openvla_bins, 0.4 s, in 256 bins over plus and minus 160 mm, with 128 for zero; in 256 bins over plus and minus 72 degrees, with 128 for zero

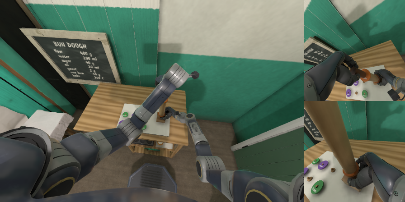R 79 111 866, -74 42 52, -4 -81 58, 27, tips 15 17 124, 15 76 125, 6 43 74, -10 40 66, -21 39 59. L 77 -62 626, 0 58 81, 22 79 -57, 18, tips 16 -28 124, 23 -59 126, 4 -63 125, -12 -54 122, -27 -56 109. Base. Head 8 54. Camera 840, 0 -59 -81

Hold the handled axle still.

128 128 128 128 128 128 72 128 128 128 128 128 128 128 128 128 128 128 128 128 128 128 128 131 133 128 128 128 10 128 128 128 128 128 128 128 128 128 128 128 128 128 128 128 128 128 128 128 128
